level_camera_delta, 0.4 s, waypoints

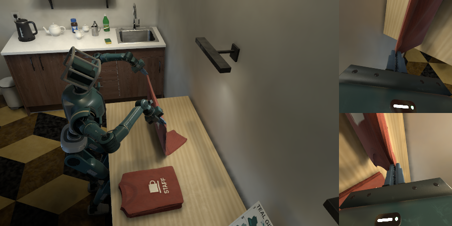R 14 1009 1157, 63 76 15, 74 -65 18, 4. L -143 1010 1767, 63 76 15, -74 65 -18, 4. Base. Camera 1318, 3 62 78, 100 -5 0

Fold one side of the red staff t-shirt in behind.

R500499500500500500498 L500500500500500500497 B494500500
